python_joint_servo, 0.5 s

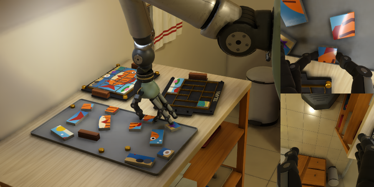R joints 129 0 -109 107 -59 32 109, 405 72 1057, 0 0 -100, 0 100 0, 126, tips 0 -75 145, 23 74 147, 0 74 147, -23 74 147. L joints 12 122 -62 125 -35 5 6, 224 547 873, 0 -3 -100, 17 98 -3, 36, tips 0 28 145, 23 -94 136, 0 -26 146, -23 -92 138. Torso joints 736. Base. Camera -1057 202 1632, 86 25 -45, 25 -97 -6
right.servo_j([2.253, -0.004, -1.910, 1.868, -1.037, 0.555, 1.905])
right.gripper.move(0.126)
right.move_thumb(0.000, -0.075, 0.145)
right.move_index(0.023, 0.074, 0.147)
right.move_middle(0.000, 0.074, 0.147)
right.move_ring(-0.023, 0.074, 0.147)
left.servo_j([0.215, 2.128, -1.074, 2.180, -0.618, 0.089, 0.098])
left.gripper.move(0.036)
left.move_thumb(0.000, 0.028, 0.145)
left.move_index(0.023, -0.094, 0.136)
left.move_middle(0.000, -0.026, 0.146)
left.move_ring(-0.023, -0.092, 0.138)
torso.move(0.736)
base.move(0.000, 0.000, 0.000)

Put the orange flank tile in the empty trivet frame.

right.servo_j([2.253, -0.003, -1.909, 1.869, -1.037, 0.555, 1.905])
left.servo_j([0.238, 2.186, -1.042, 2.213, -0.647, 0.136, 0.145])
left.gripper.move(0.021)
left.move_thumb(0.000, 0.019, 0.143)
left.move_index(0.023, -0.082, 0.144)
left.move_middle(0.000, -0.013, 0.143)
left.move_ring(-0.023, -0.088, 0.141)
